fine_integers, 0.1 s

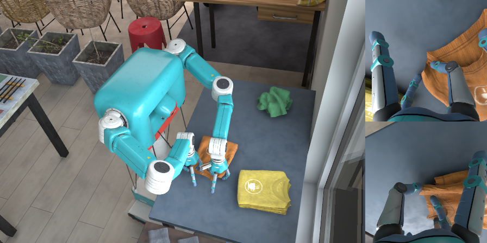R 304 -122 17, 5 1 -100, 82 58 4, 27, tips 0 -21 123, 96 0 109, 0 20 123, -96 0 109. L 433 -107 16, 0 -5 -100, -99 -13 1, 28, tips 0 21 123, 92 0 112, 0 -21 123, -95 0 110. Base. Camera 841 -870 1369, -40 54 -74, 87 48 -12
30426,-12170,1750,14257,27525,435,2746,0,-2060,12307,9577,0,10895,0,2026,12278,-9610,0,10866,43330,-10735,1642,23311,-20500,468,2840,0,2089,12333,9228,0,11197,0,-2091,12341,-9473,0,10987,0,0,0

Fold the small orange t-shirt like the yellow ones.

30404,-12190,1520,14257,27530,429,2799,0,-2111,12306,9605,0,10869,0,2003,12284,-9663,0,10866,43408,-10740,1300,23309,-20497,477,2852,0,2099,12334,9557,0,10884,0,-2102,12338,-9709,0,10743,-25,0,0
